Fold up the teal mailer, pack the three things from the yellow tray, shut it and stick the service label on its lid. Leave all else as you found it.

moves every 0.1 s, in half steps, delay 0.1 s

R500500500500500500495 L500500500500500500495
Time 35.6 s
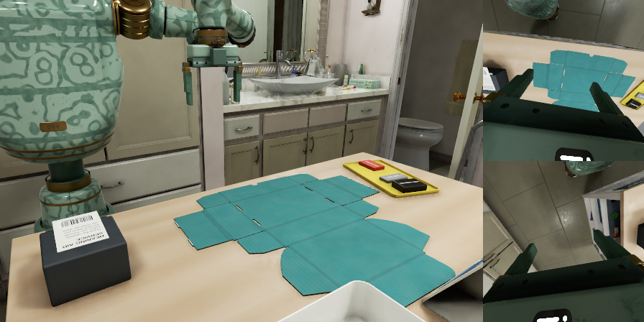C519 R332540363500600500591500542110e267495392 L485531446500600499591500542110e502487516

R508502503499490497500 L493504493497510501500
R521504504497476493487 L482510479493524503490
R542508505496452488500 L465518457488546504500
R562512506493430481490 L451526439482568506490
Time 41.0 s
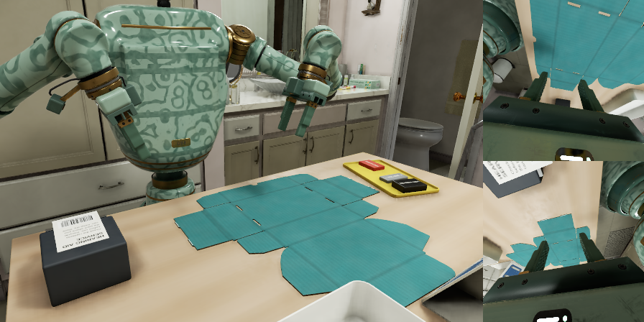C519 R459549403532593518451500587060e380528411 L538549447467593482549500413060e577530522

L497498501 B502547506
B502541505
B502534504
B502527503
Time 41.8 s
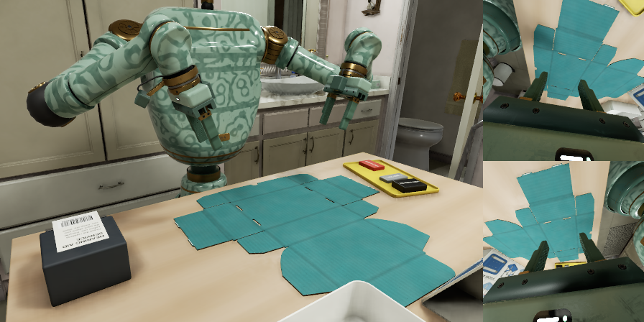C519 R485548416532593519449500586060e403528420 L563549462467593481551500414060e597530535

hold
hold
hold
hold
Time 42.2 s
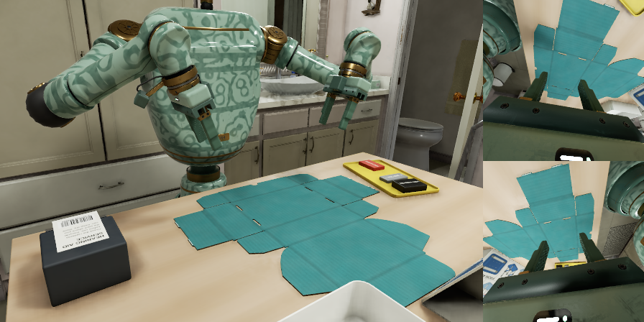C519 R485549416532593519449500586060e403528420 L563549461467593481551500414060e597530535

hold
R506514520501500498494 L489514484499500502505
R513532543501500498480 L476532464499500502516
R521556572502500497500 L457556437498500503500
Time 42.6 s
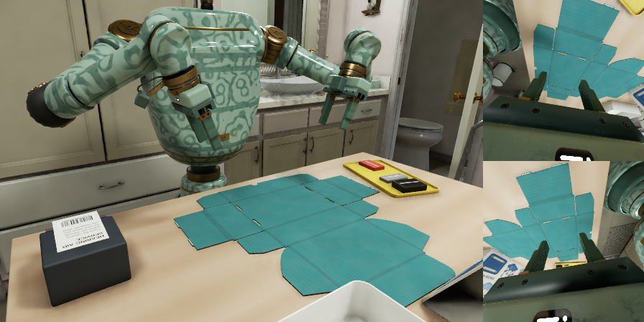C519 R486551419533593519449500586042e403530421 L561551459467592481551500414076e595532532

R529574593503500495486 L445570418497500505511
R532584607504500493500e514582549 L437580409497500505500e420568429
R534582608504502493486e517586560 L436582406495500504511
R534584611504502493500 L433584404495500504500
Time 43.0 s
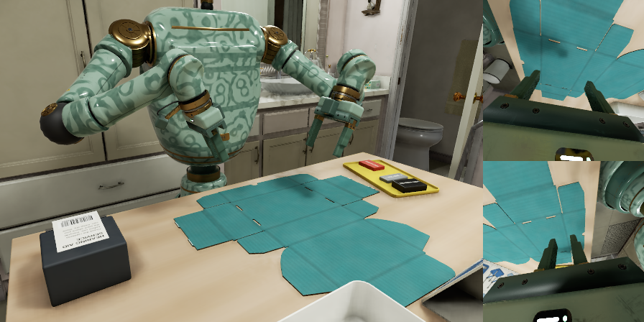C519 R492566438536591521449500586014e405546431 L550566441463591480550501414098e580545517

R534582608503500492488 L436582406494500506509
R530580599501500494500 L441580413
R525572584503502495500 L451572427493500503500
R517562556e505544564 L467560451
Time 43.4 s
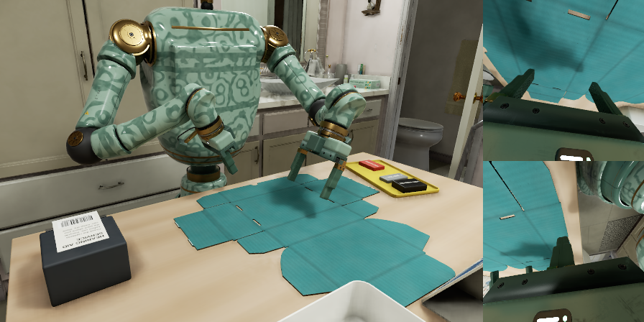C519 R499586462540589523450500587000e408560446 L536584421459589478549501413107e563550504

R509548527 L484548476
R505532508 L495532492
R502520501 L500520500
R501510498 L499514502
